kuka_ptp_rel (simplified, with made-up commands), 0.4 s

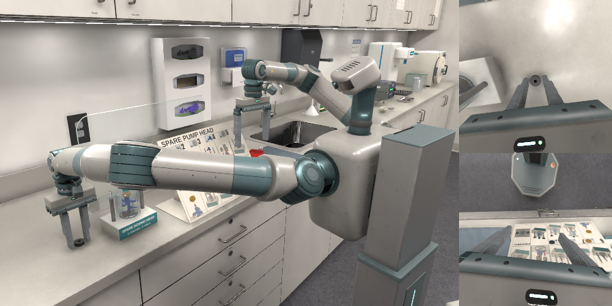R joints 116 6 -79 101 -62 98 -81, 435 79 235, 0 0 -100, 0 100 0, 128. L joints -37 110 20 76 111 -76 3, 517 710 17, 0 0 -100, -17 99 0, 39. Torso joints 637. Base. Camera -455 901 615, 73 -59 -34, -63 -78 0

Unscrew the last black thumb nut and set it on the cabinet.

R: PTP_REL {A1 0.01, A2 0.04, A3 0.02, A4 0.08, A5 0.01, A6 -0.02, A7 0.04}
L: PTP_REL {A1 3.13, A2 0.47, A3 -0.09, A4 -0.40, A5 0.09, A6 -3.20, A7 -0.13}
